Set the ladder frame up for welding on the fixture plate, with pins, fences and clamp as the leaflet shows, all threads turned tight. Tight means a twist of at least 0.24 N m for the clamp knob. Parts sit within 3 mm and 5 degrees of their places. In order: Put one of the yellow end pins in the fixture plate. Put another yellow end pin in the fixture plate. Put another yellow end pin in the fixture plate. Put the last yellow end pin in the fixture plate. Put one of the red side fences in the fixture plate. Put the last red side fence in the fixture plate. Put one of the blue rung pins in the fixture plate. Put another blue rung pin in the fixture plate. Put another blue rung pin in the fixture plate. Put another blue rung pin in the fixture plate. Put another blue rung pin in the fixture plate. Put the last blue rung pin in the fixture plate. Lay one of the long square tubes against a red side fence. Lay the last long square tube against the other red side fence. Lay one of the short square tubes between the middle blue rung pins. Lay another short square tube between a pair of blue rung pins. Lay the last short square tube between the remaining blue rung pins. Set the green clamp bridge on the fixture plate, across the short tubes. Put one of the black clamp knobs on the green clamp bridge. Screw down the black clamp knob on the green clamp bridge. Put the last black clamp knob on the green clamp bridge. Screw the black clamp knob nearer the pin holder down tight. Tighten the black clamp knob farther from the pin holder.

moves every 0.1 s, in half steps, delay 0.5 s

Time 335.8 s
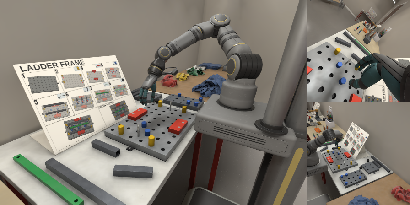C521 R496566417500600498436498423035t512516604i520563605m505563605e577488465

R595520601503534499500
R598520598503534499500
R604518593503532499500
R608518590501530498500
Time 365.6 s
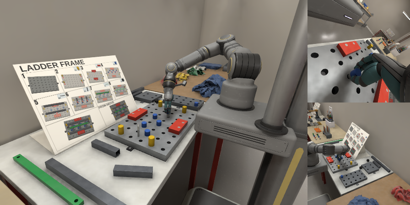C521 R521589440502600498474499403017t512525604i520555605m505554605e594509476

hold
R500506500
R500514500
R500518500
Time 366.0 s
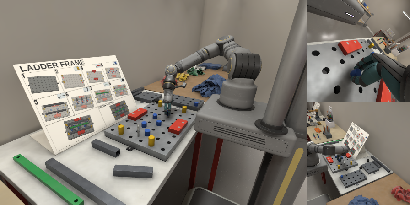C521 R521591441502600498474499403017t512525604i520555605m505554605e593510477

R500514500t501511497i499494499m500495499
R499508502t500504499i500498499m500498499
Rt500499500i500501500m500501500
Rt500499500i500501500
Rt500498500i500502500m500502500
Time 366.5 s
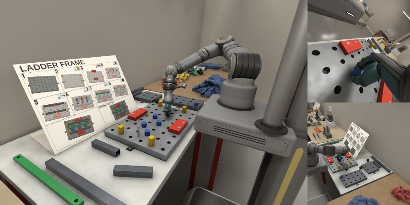C521 R521592440502600498474499403017t512525604i520555605m505554605e593510477

Rt500497500i500502500m500502500
R500500500t500493500i500506500m500506500
Rt500493500i500506500m500506500
hold
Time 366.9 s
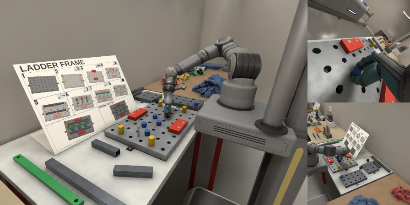C521 R521594441502600498474499403018t512524604i520555605m505555605e592511477

Rt501497500
R500498500
R500488500
R500474500m501500500
